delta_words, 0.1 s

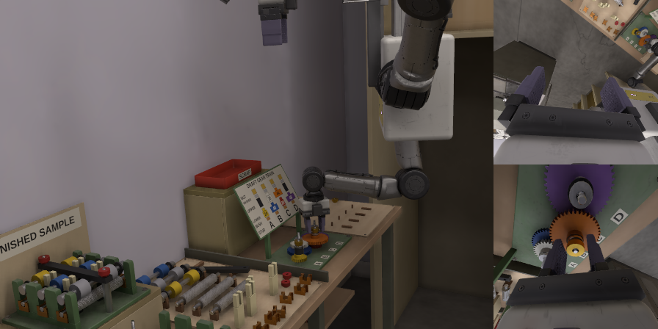R 187 679 1831, 0 100 0, 98 0 19, 36. L 59 26 1225, 0 100 0, 17 0 98, 94. Base. Camera 756, -2 23 97, 100 7 0

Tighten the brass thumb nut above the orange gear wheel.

R ccw 21 L right 0
